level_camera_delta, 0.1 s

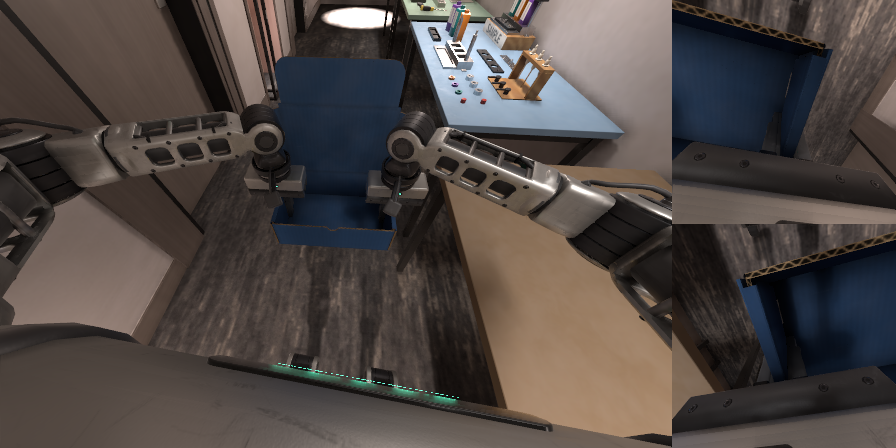R 117 417 314, 0 100 1, -100 0 7, 9. L -118 416 334, 0 100 1, -100 0 7, 9. Base. Head 9 55. Camera 1286, 0 82 58, 100 0 0

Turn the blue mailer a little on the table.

R500500501500500500497 L500500501500500500497 B491500499
